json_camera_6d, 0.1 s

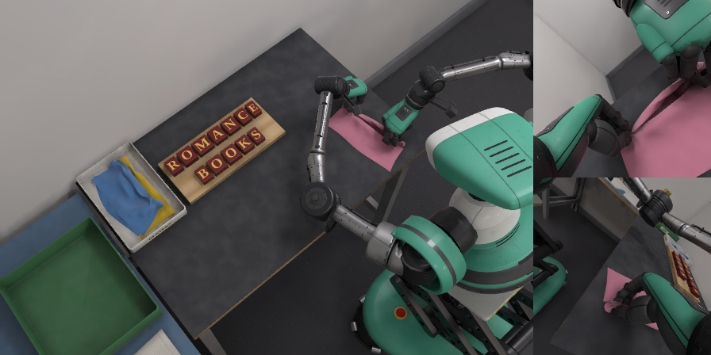R 389 -114 1708, 3 45 89, -78 57 -26, 0, tips 13 42 125, 25 56 126, 6 59 125, -10 40 58, -21 40 52. L 273 -221 1767, 5 43 90, -79 57 -23, 0, tips 15 -31 124, 24 -44 124, 4 -43 123, -10 -41 59, -21 -41 53. Base. Camera 1520, -4 -44 -90
{"right": {"position": [0.389, -0.114, 1.708], "rotation": [0.625, 0.691, -0.363, -0.780, 0.569, -0.261], "gripper": 0.000, "thumb": [0.013, 0.042, 0.125], "index": [0.025, 0.056, 0.126], "middle": [0.006, 0.059, 0.125], "ring": [-0.010, 0.040, 0.058], "little": [-0.021, 0.040, 0.052]}, "left": {"position": [0.273, -0.221, 1.767], "rotation": [0.617, 0.695, -0.369, -0.786, 0.573, -0.233], "gripper": 0.000, "thumb": [0.015, -0.031, 0.124], "index": [0.024, -0.044, 0.124], "middle": [0.004, -0.043, 0.123], "ring": [-0.010, -0.041, 0.059], "little": [-0.021, -0.041, 0.053]}, "base": [0.000, 0.000, 0.000]}

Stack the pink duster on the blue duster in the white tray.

{"right": {"position": [0.382, -0.117, 1.693], "rotation": [0.632, 0.689, -0.355, -0.774, 0.577, -0.259], "gripper": 0.000, "thumb": [0.017, 0.063, 0.116], "index": [0.022, 0.045, 0.121], "middle": [0.006, 0.051, 0.121], "ring": [-0.010, 0.041, 0.057], "little": [-0.021, 0.041, 0.052]}, "left": {"position": [0.269, -0.223, 1.752], "rotation": [0.624, 0.693, -0.362, -0.781, 0.576, -0.242], "gripper": 0.000, "thumb": [0.017, -0.049, 0.118], "index": [0.021, -0.038, 0.121], "middle": [0.005, -0.038, 0.120], "ring": [-0.010, -0.041, 0.058], "little": [-0.021, -0.041, 0.052]}, "base": [0.000, 0.000, 0.000]}
